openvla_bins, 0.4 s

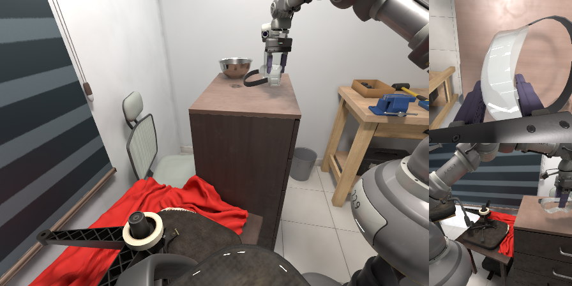R 264 -316 877, 4 85 52, -100 5 0, 47. Camera 1434, -4 -85 -53

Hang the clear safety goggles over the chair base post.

83 158 83 128 119 123 101
